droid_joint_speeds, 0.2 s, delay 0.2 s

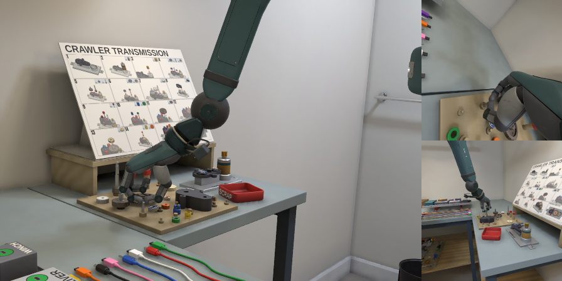R joints -18 69 94 -24 -7, 624 200 33, 10 -5 -99, 91 41 7, 0, tips 18 37 106, 19 53 108, 6 44 71. Torso joints 852. Base. Camera 125 1036 336, 39 -91 -17, -92 -40 5

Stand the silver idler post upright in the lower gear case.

[0.00, -0.04, 0.03, 0.02, 0.00, 1.00, 0.000, 0.000, 0.000, 0.000, 0.000, 0.000, 0.000, 0.000, -0.009, 0.000, 0.000, 0.000, 0.00]
